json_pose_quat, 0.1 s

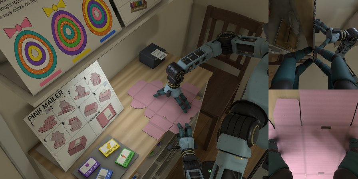R 435 -25 0, -2 0 -100, -100 0 2, 112, tips 19 -92 115, 19 92 115, -19 92 115, -19 -92 115. L 313 74 1, 64 -77 0, 0 0 100, 4, tips 19 11 130, 19 -9 130, -19 -9 130, -19 10 130. Base. Camera 46 809 1066, 41 -54 -73, -80 -60 -1
{"right": {"position": [0.435, -0.025, 0.000], "rotation": [0.006, 0.707, -0.707, -0.008], "gripper": 0.112, "thumb": [0.019, -0.092, 0.115], "index": [0.019, 0.092, 0.115], "middle": [-0.019, 0.092, 0.115], "ring": [-0.019, -0.092, 0.115]}, "left": {"position": [0.313, 0.074, 0.001], "rotation": [0.665, 0.665, 0.241, 0.239], "gripper": 0.004, "thumb": [0.019, 0.011, 0.130], "index": [0.019, -0.009, 0.130], "middle": [-0.019, -0.009, 0.130], "ring": [-0.019, 0.010, 0.130]}, "base": [0.000, 0.000, 0.000]}

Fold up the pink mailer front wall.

{"right": {"position": [0.434, -0.025, -0.002], "rotation": [0.013, 0.708, -0.706, -0.013], "thumb": [0.019, -0.091, 0.115], "index": [0.019, 0.091, 0.116], "middle": [-0.019, 0.091, 0.115]}, "left": {"gripper": 0.006, "thumb": [0.019, 0.008, 0.131], "index": [0.019, -0.014, 0.131], "middle": [-0.019, -0.014, 0.131], "ring": [-0.019, 0.015, 0.131]}}
